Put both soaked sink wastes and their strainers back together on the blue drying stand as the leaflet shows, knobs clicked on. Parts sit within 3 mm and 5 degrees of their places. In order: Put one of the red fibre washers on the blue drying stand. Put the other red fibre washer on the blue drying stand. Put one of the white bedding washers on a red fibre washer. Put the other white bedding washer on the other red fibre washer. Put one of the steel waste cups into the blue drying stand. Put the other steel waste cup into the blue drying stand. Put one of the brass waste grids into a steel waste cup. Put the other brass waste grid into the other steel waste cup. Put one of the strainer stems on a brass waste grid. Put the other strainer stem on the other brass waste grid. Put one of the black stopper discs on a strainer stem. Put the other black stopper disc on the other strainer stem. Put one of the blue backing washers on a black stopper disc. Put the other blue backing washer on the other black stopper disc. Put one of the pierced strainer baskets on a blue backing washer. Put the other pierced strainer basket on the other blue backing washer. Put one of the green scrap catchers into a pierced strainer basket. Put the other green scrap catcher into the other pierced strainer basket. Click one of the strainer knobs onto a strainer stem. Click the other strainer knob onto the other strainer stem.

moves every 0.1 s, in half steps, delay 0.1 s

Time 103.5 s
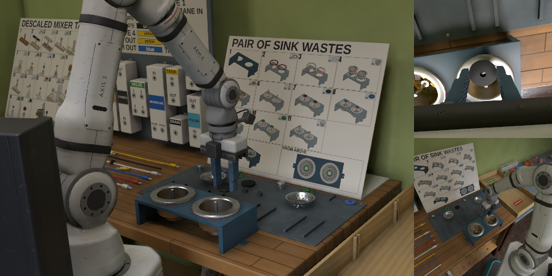C517 R507629562500600500575500434040e459504517

R489510487500492500500
R494506494
R498502499
hold
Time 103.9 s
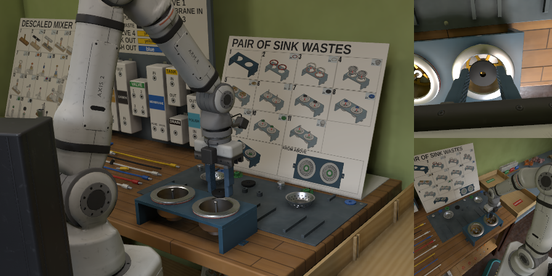C517 R505631560500600500578500437040e459504517

hold
R499500497
R496502495
R493502492
R493502492
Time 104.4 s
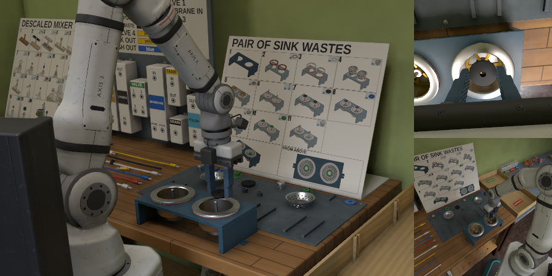C517 R505631559500600500577500437040e459504516

R492502490
R492502490
R492502490
R493502492
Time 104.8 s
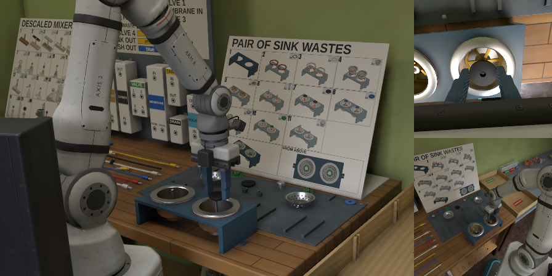C517 R503632557500600500577500437040e457503515

R495504493
R496508495
R498510499
R499510502
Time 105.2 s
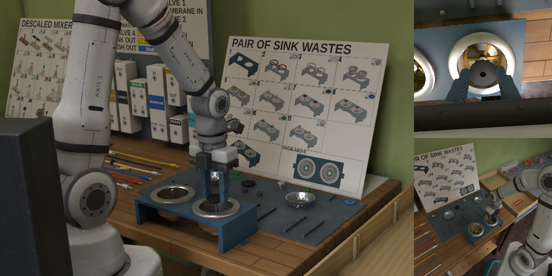C517 R502633556500600500577500437040e458503515

R500510500
R500512500
R500512500
R500510500
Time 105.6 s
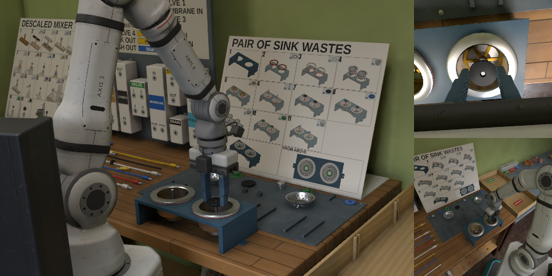C517 R502635556500600500577500437040e459504517

R500510500
R500510500
R500510500
R500510500
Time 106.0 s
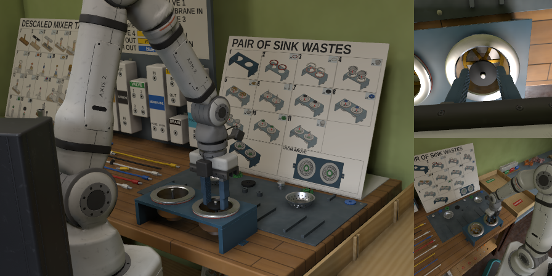C517 R502637556500600500577500437040e461504518

R500510500
R500512500
R500510500
R500510500
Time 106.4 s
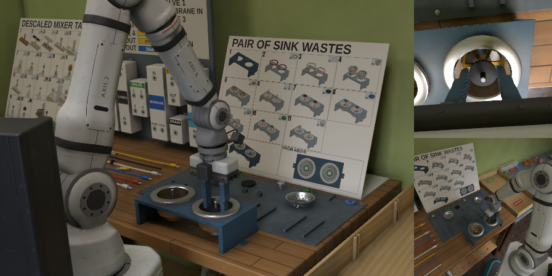C517 R502640556500600500577500437040e462505520

R500510500
R500512500
R501512498
R501510498
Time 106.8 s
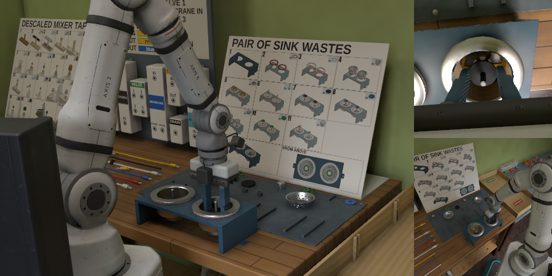C517 R502642556500600500577500437040e464506521

R500508500
hold
R500500500500498500510
R500500500500500500508
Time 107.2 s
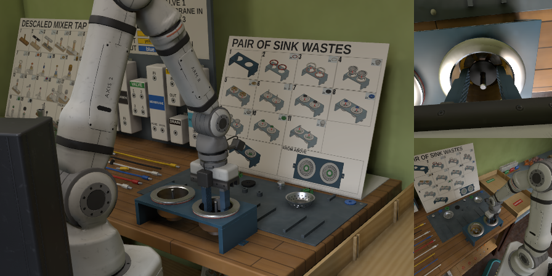C517 R502643556500600500578500437040e465506522

R500500500500500500500
hold
hold
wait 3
R500488500
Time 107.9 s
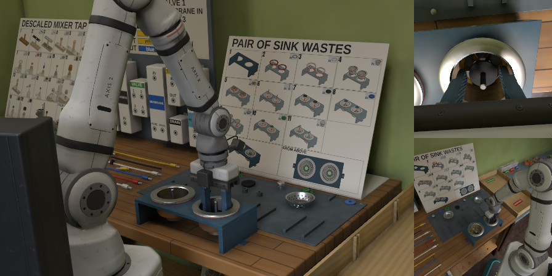C517 R502643556500600500578500437048e465506522

R500472500
R500448500
R499434502
R505436515
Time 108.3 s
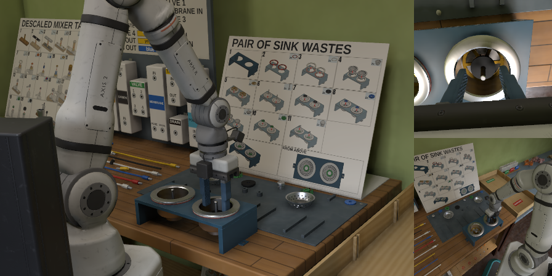C517 R502634556500600500578500437048e459503516

R512452535
R521476563
R527492588
R533500603
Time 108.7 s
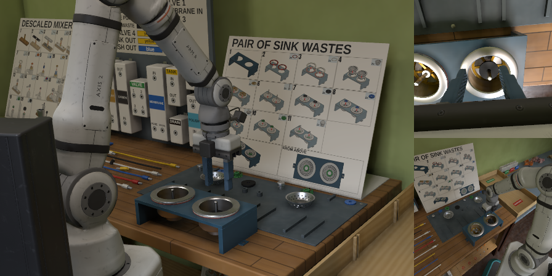C517 R506628568500600500578500437048e459504519

R534500608
R533500607
R534500608
R534500608
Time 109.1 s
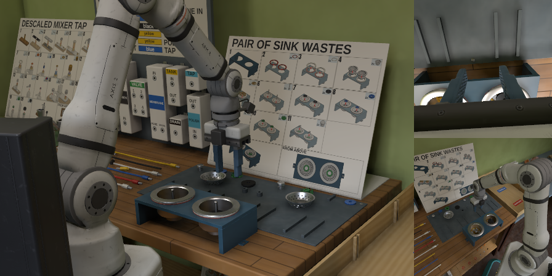C517 R512628587500600499578500437048e465509530

R534500608
R533500607
R533502607
R534508605
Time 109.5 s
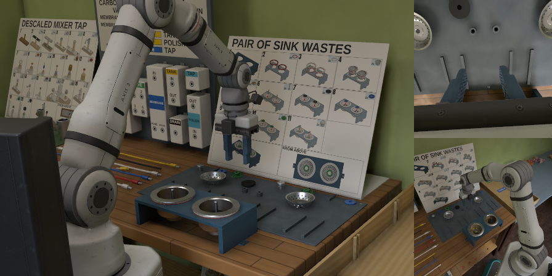C517 R519628612500600499578500437048e474520547

R532516600
R526536582
R520554560
R512562535
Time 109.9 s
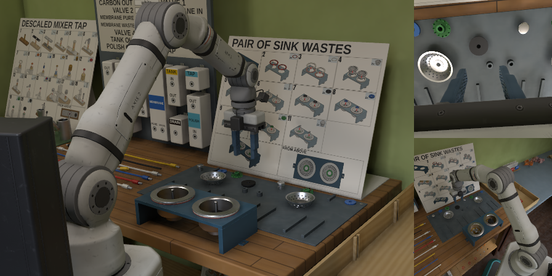C517 R524633628500600499578500437048e478530558

R506556517
R501540505
R500524500
hold
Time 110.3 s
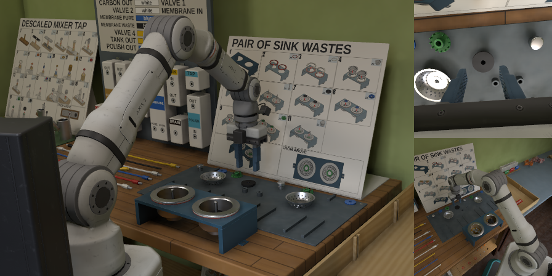C517 R525643632500600500578500437048e482538564

hold
hold
hold
R500506500
R500516500
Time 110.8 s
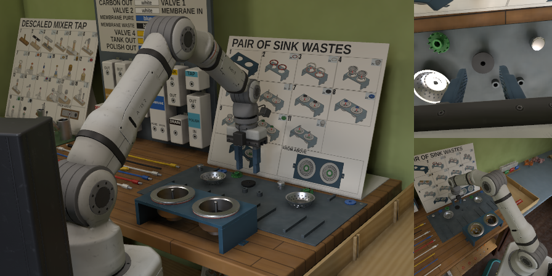C517 R525644632500600500578500437048e482538564

R500530500
R500536500
R500538500
R498532499
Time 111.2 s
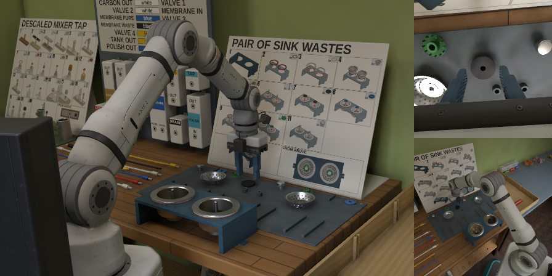C517 R525651632500600500578500437048e483541566

R500522500
R500512500
R501506498
hold
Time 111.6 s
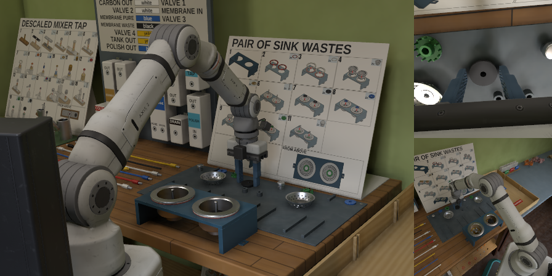C517 R525654632500600500578500437048e484543567

hold
R500498500500500500494
hold
hold
R500500500500500500494
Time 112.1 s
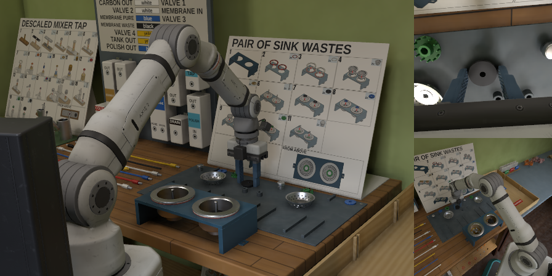C517 R525654631500600500578500437042e484543567

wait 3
R500500500500500500494
hold
hold
R500488500
R498470499
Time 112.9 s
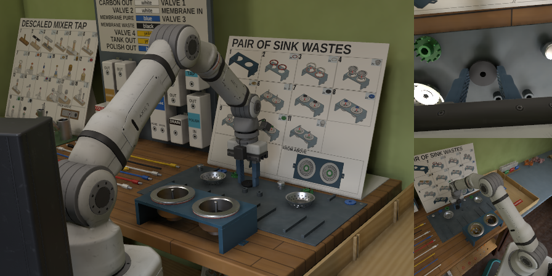C517 R525654632500600500578500437041e484542567

R498440499
R496418495
R486408485
R470412468
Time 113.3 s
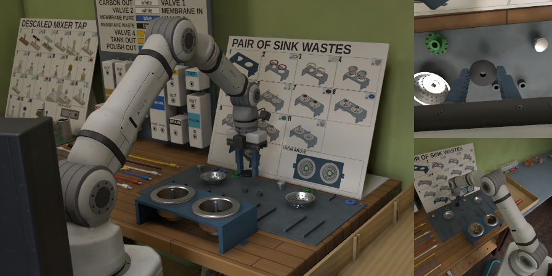C517 R525644631500600500578500437041e482538564

R451432448
R437454433
R426478424
R420492419
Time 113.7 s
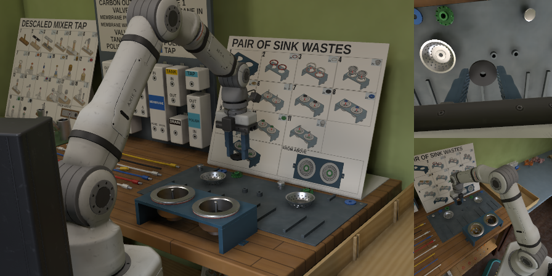C517 R515629620500600500578500437041e471521550

R418500415
R419500416
R419498416
R420500419
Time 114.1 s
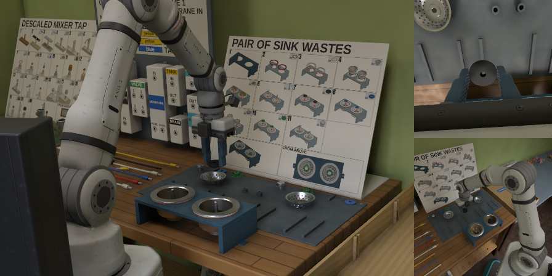C517 R498629603501600500578500437041e461511538

R425500422
R430500429
R444502442
R457506454
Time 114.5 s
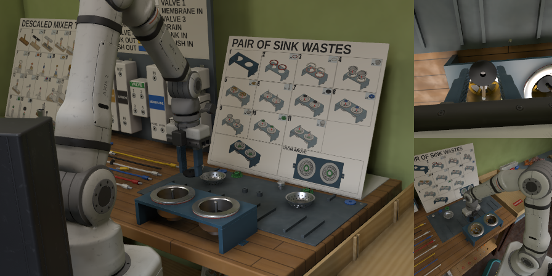C517 R485629589501600500578500437041e454506529

R473510470
R484510484
R492508493
hold
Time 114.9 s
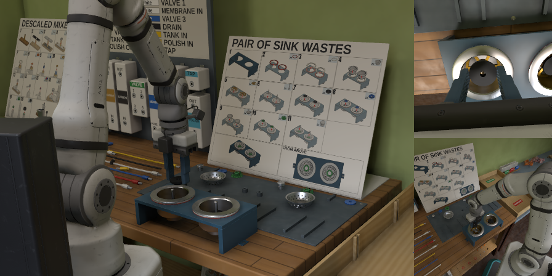C517 R478631582500600500578500437041e451504524

hold
hold
R498500499
R496500495
R493502492
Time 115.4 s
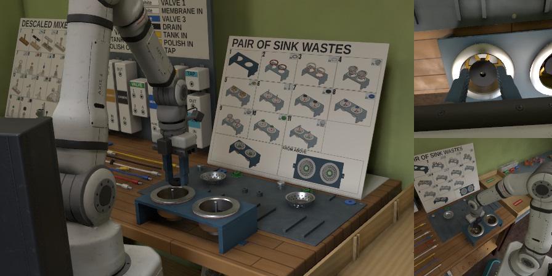C517 R478631581500600500578500437041e451504524

R493502492
R493502492
R493502492
R492502490
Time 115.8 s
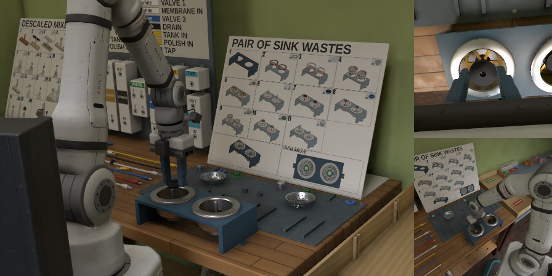C517 R476632580500600500578500437041e450504523

R492502490
R493504492
R498506496
R500510500
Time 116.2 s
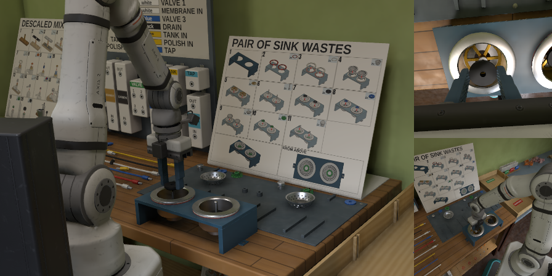C517 R475632578500600500578500437041e450503522

R500512500
R500510500
R500510500
R500510500
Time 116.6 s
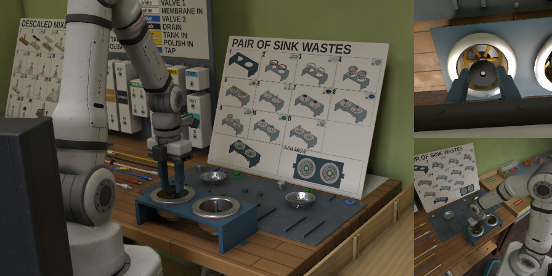C517 R475635578500600500578500437041e451504524

R500512500
R500510500
R500510500
R500510500
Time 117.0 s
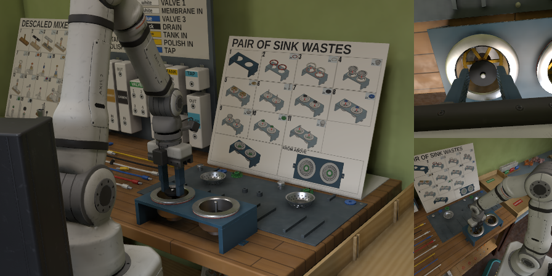C517 R475637578500600500578500437041e452505526

R500510500
R500510500
R500510500
R500512500
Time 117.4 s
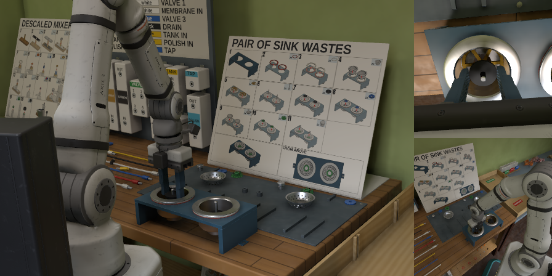C517 R475639578500600500578500437041e452505528

R500512500
R500510500
R500510500
R500510500
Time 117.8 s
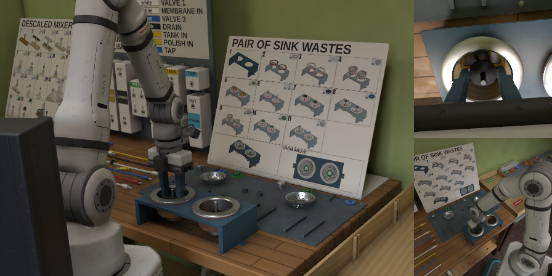C517 R475641578500600500578500437041e453506530

R500510500
R500508500
hold
R500500500500500500510
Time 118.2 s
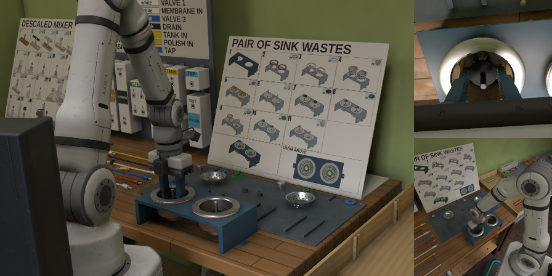C517 R475643578500600500578500437041e454507531

R500500500500500500507
hold
hold
hold
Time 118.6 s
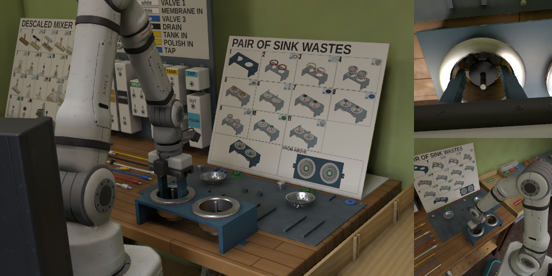C517 R475643578500600500578500437049e454507532

hold
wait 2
R500488500
R500474500
R498454499
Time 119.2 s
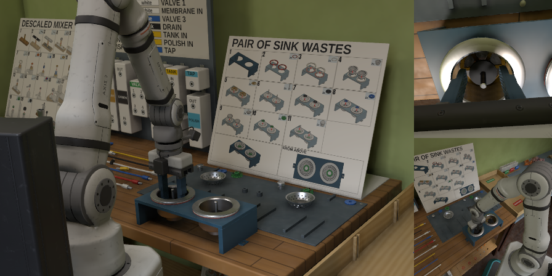C517 R475642578500600500578500437048e454507531

R500440500
R504438509500504500500
R508448521500512500494
R516470540500522500500
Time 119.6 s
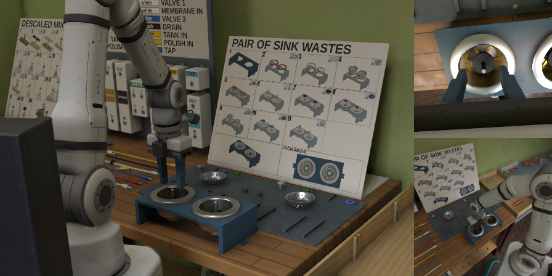C517 R476629580500600500575500434048e449503522

R522488554500530500500
R525498563500534500495
R526500566500536500500
R524500565502536501500
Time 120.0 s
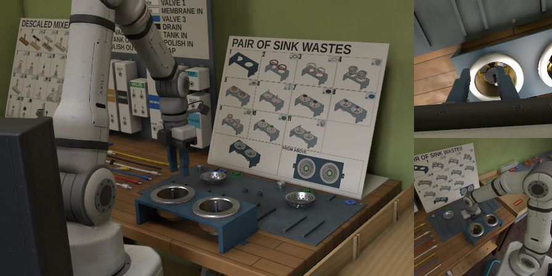C517 R480628592500600500559499419038e453506530

R524500565502536501500
R525500563500534500500
R525500563500534500500
R524500565500536500500
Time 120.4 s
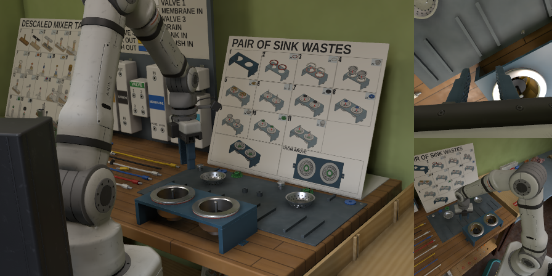C517 R485628606500600499537499407038e457510539

R524498565502536501500
R525500563502534501500
R525500563501534498500
R525500563501534498500
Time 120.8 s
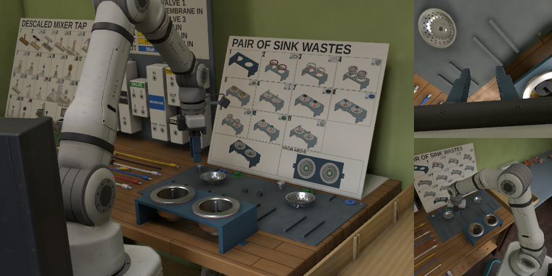C517 R490628617499600500516500401038e460515546

R524498565500536500500
R525500563502536501500
R525500563502534501500
R524500565501534498500
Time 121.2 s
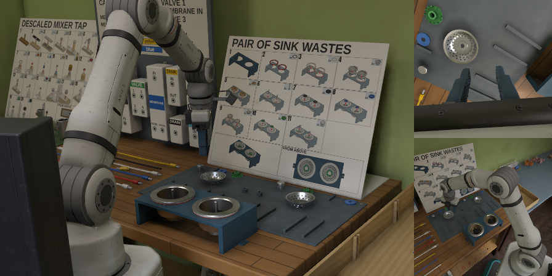C517 R496628632499600500487500401038e464523557

R524498565501534498500
R524500565500536500500
R525500563502536501500
R525504563502536501500
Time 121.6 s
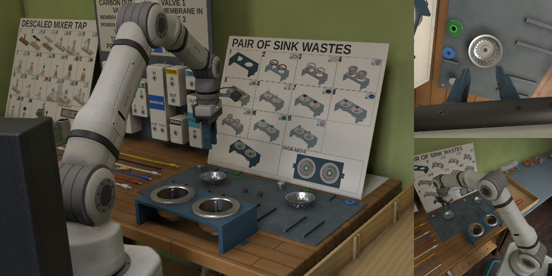C517 R501628645500600500463499407038e468533566

R524508562501536498500
R521518556501538498500
R517530550500536500500
R516544540502522501500
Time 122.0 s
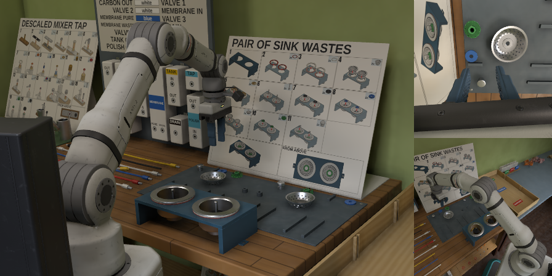C517 R505631657500600500440500420038e471545575

R512556530
R508558518501502498500
R502548508
R501534503
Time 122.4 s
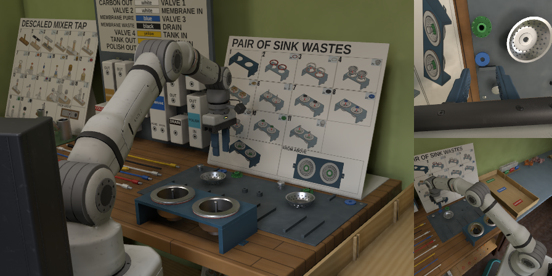C517 R507642662500600500437500423038e473554580

R500520500
R501510498
hold
hold
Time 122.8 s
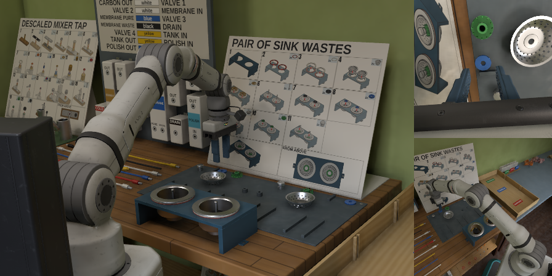C517 R507645662500600500437500422038e473555581

R500498500
R500500500
R500510500
R498522499
R498534499
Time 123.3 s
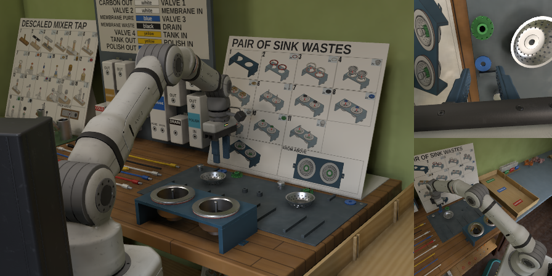C517 R507647661500600500437500422038e473555581

R497540501
R498534499
R500522500
R500508500
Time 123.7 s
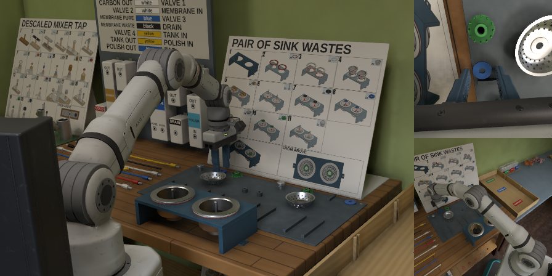C517 R506654662500600500437500422038e474558582

hold
hold
R500498500500500500494
hold
hold
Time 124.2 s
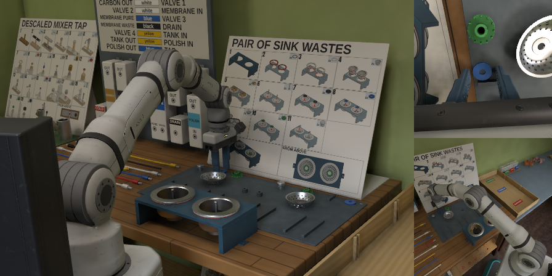C517 R506654662500600500437500422038e474559582

hold
R498500499500500500494
hold
R500500500500500500494
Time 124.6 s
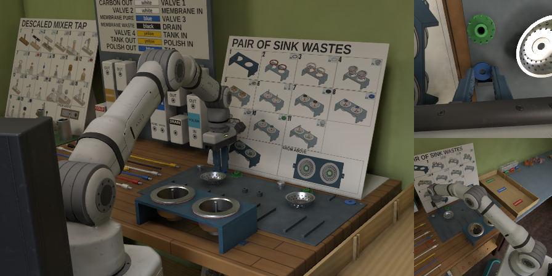C517 R506654662500600500437500422026e474559582

hold
hold
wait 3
R501500498500500500518
hold
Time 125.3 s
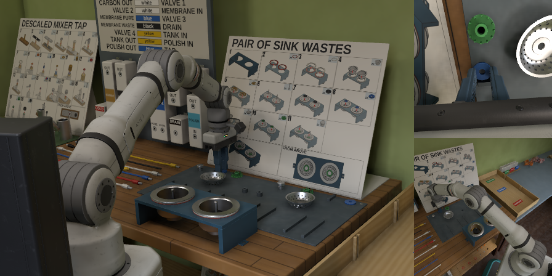C517 R506654662500600500437500422020e474559582

hold
hold
hold
hold
R498492499
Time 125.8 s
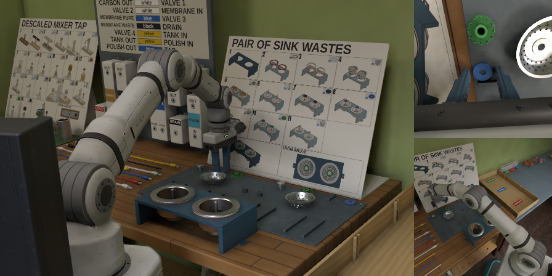C517 R507654661500600500437500422038e474559582

R498482499
R500468500
R500458500
R500458500
